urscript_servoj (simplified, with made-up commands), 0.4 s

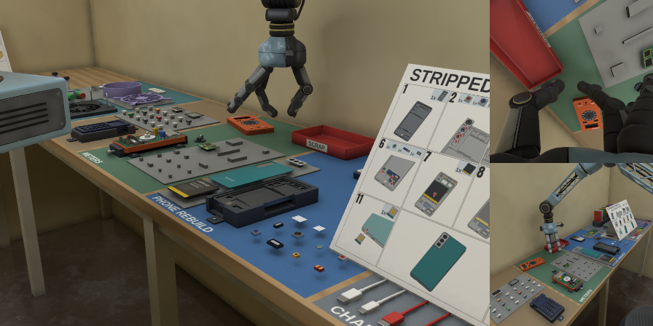R joints 22 53 25 84 -27 48 -115, 830 -87 87, 1 0 -100, -60 80 -1, 23, tips 0 -25 176, 30 124 157, 0 21 178, -30 122 160. Torso joints 510. Camera -325 -747 390, 79 53 -32, 55 -83 -2
servoj([0.3820, 0.9257, 0.4285, 1.4634, -0.4654, 0.8458, -2.0133])
rq_move(217)
set_thumb([0.000, -0.025, 0.176])
set_index([0.030, 0.124, 0.157])
set_middle([0.000, 0.021, 0.178])
set_ring([-0.030, 0.122, 0.160])
set_torso([0.510])

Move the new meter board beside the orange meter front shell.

servoj([0.5020, 0.8643, 0.3605, 1.5668, -0.3968, 0.7936, -1.8821])
rq_move(236)
set_thumb([0.000, -0.022, 0.176])
set_index([0.030, 0.125, 0.157])
set_middle([0.000, 0.019, 0.178])
set_ring([-0.030, 0.125, 0.157])
